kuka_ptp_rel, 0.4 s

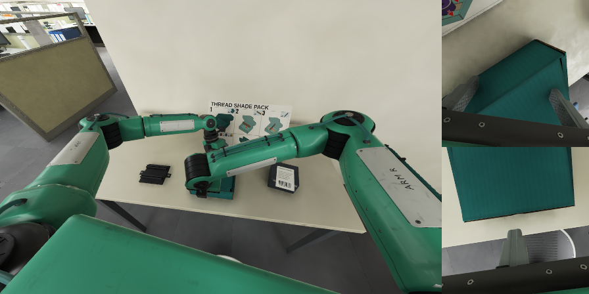R joints 89 -4 -104 110 72 -81 110, 384 140 118, 21 3 -98, 12 -99 0, 0. L joints 77 38 -94 88 108 -75 14, 564 139 69, -32 -33 -89, -44 -78 45, 110. Torso joints 658. Base. Head 14 46. Camera 133 22 649, 67 17 -72, 24 -97 0

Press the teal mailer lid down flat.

R: PTP_REL {A1 4.01, A2 5.26, A3 -5.45, A4 8.73, A5 -4.95, A6 0.86, A7 -7.95}
R: GRIP(28.0)
L: PTP_REL {A1 -0.78, A2 -0.46, A3 -0.33, A4 -0.94, A5 -0.32, A6 0.42, A7 -0.95}
SET_torso({t1 1.6})
